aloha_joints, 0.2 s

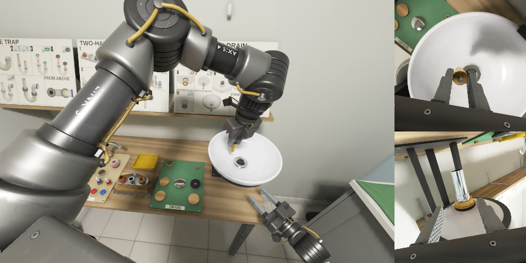R joints 7 35 -40 108 -8 5 30, 493 -92 893, 62 79 0, -79 62 0, 56. L joints 122 -4 -119 87 -69 26 41, 552 45 1088, 14 14 -98, 69 -72 0, 24. Torso joints 762. Base. Head 21 40. Camera 130 30 1468, 72 28 -64, 36 -93 0
[2.135, -0.063, -2.080, 1.526, -1.204, 0.446, 0.716, 0.22, 0.117, 0.603, -0.693, 1.878, -0.140, 0.090, 0.525, 0.50, 0.762, 0.000, 0.000, 0.000, 0.370, 0.691]

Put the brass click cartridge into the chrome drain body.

[2.056, -0.145, -2.100, 1.422, -1.198, 0.425, 0.752, 0.13, 0.118, 0.603, -0.694, 1.879, -0.141, 0.089, 0.525, 0.50, 0.762, 0.000, 0.000, 0.000, 0.369, 0.691]
